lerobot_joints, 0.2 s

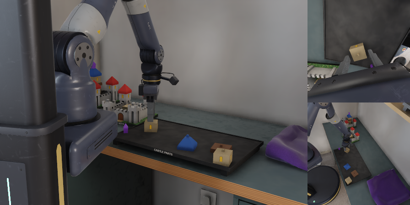R joints 20 49 100 0 31 61, 437 -134 817, 0 0 -100, -99 -15 0, 58. Torso joints 527. Base. Camera -829 -439 1202, 94 22 -25, 23 -97 1
{"j1.pos": 19.6, "j2.pos": 48.7, "j3.pos": 100.4, "j4.pos": 0.4, "j5.pos": 31.0, "j6.pos": 61.2, "grip.pos": 53, "t1.pos": 526.6, "forward.pos": 0.0, "left.pos": 0.0, "turn_left.pos": 0.0}

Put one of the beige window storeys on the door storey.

{"j1.pos": 19.5, "j2.pos": 50.9, "j3.pos": 100.0, "j4.pos": 0.3, "j5.pos": 29.2, "j6.pos": 60.9, "grip.pos": 53, "t1.pos": 526.6, "forward.pos": -0.1, "left.pos": 0.0, "turn_left.pos": 0.0}
